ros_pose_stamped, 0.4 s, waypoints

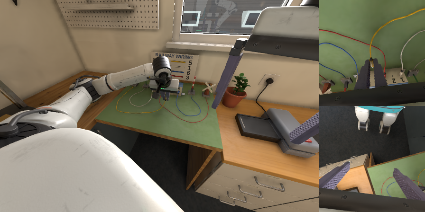R 372 9 279, 0 0 -100, 0 100 0, 128. L 540 351 67, 44 22 -87, -45 89 0, 11. Camera 134 55 439, 57 49 -66, 65 -76 0
right_pose: {position: {x: 0.3722, y: 0.0086, z: 0.2794}, orientation: {x: 0.000, y: 1.000, z: 0.000, w: 0.001}}
right_gripper: {position: 0.1280}
left_pose: {position: {x: 0.5405, y: 0.3505, z: 0.0671}, orientation: {x: -0.222, y: 0.942, z: 0.059, w: 0.246}}
left_gripper: {position: 0.0109}

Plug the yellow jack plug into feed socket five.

right_pose: {position: {x: 0.3722, y: 0.0086, z: 0.2793}, orientation: {x: 0.000, y: 1.000, z: 0.000, w: 0.000}}
left_pose: {position: {x: 0.6149, y: 0.3574, z: 0.0548}, orientation: {x: -0.210, y: 0.943, z: 0.054, w: 0.253}}
left_gripper: {position: 0.0000}
